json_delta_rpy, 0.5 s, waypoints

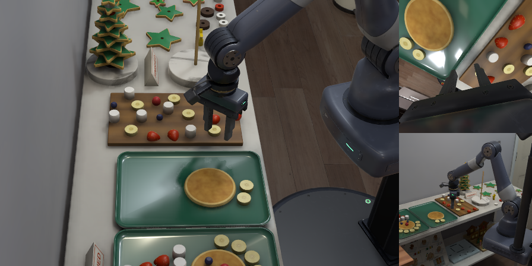R 497 12 70, -1 1 -100, 57 -82 -1, 43. Base. Camera 987 1022 1081, -30 -68 -68, -93 36 5

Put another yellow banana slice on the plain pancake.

{"arm": {"position": {"x": 20.6, "y": -124.3, "z": -12.0}, "rotation": {"roll": -0.2, "pitch": -0.2, "yaw": 14.0}}}
